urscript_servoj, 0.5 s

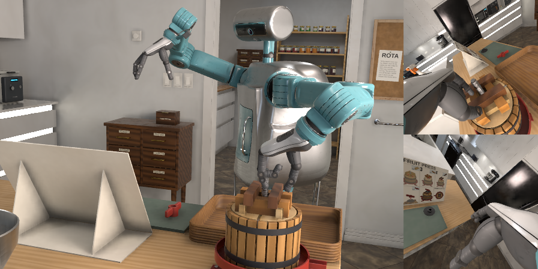R joints 112 11 -67 96 71 -110 77, 457 -4 423, 0 0 -100, 100 0 0, 96, tips 15 -12 123, 21 106 124, 4 106 125. L joints 94 108 -86 57 129 -91 -69, 219 680 231, -4 -20 -98, -92 38 -4, 19, tips 15 -22 124, 15 -69 126, 6 -43 73. Torso joints 360. Base. Camera 518 1595 506, -14 -97 -18, -99 14 3
servoj([1.9619, 0.1923, -1.1749, 1.6690, 1.2439, -1.9115, 1.3516]) # right
rq_move(0) # right
set_thumb([0.015, -0.012, 0.123]) # right
set_index([0.021, 0.106, 0.124]) # right
set_middle([0.004, 0.106, 0.125]) # right
servoj([1.6343, 1.8870, -1.4966, 0.9884, 2.2599, -1.5827, -1.2065]) # left
rq_move(204) # left
set_thumb([0.015, -0.022, 0.124]) # left
set_index([0.015, -0.069, 0.126]) # left
set_middle([0.006, -0.043, 0.073]) # left
set_torso([0.360])
set_base([0.000, 0.000, 0.0000])

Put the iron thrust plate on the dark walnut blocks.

servoj([1.5996, 1.8818, -1.2602, 1.0881, 2.1755, -1.6633, -1.0123]) # left
rq_move(213) # left
set_thumb([0.016, -0.025, 0.124]) # left
set_index([0.015, -0.068, 0.126]) # left
set_middle([0.006, -0.044, 0.074]) # left
set_base([0.000, 0.000, -0.0001])
